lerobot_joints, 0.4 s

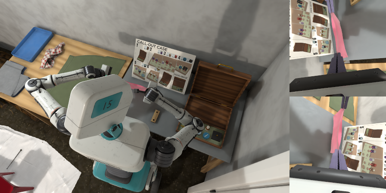R joints 50 25 -56 124 37 -96 -16, 468 -26 954, 51 28 -81, 86 -11 51, 2. L joints 95 67 -103 120 80 -47 -46, 494 191 955, 43 -40 -81, -86 10 -50, 2. Torso joints 376. Base. Camera -118 -284 2114, 41 20 -89, 30 -95 -8
{"right_j1.pos": 49.7, "right_j2.pos": 24.9, "right_j3.pos": -55.7, "right_j4.pos": 124.4, "right_j5.pos": 36.7, "right_j6.pos": -95.7, "right_j7.pos": -16.0, "right_grip.pos": 2, "left_j1.pos": 95.5, "left_j2.pos": 67.2, "left_j3.pos": -103.3, "left_j4.pos": 120.2, "left_j5.pos": 79.7, "left_j6.pos": -46.7, "left_j7.pos": -45.8, "left_grip.pos": 2, "t1.pos": 375.7, "forward.pos": 0.0, "left.pos": 0.0, "turn_left.pos": 0.0}

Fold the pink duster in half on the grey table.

{"right_j1.pos": 44.8, "right_j2.pos": 24.0, "right_j3.pos": -57.4, "right_j4.pos": 130.9, "right_j5.pos": 38.3, "right_j6.pos": -100.7, "right_j7.pos": -9.2, "right_grip.pos": 0, "left_j1.pos": 93.3, "left_j2.pos": 73.3, "left_j3.pos": -104.1, "left_j4.pos": 128.3, "left_j5.pos": 80.3, "left_j6.pos": -50.5, "left_j7.pos": -44.1, "left_grip.pos": 3, "t1.pos": 375.7, "forward.pos": -0.1, "left.pos": 0.0, "turn_left.pos": 0.0}
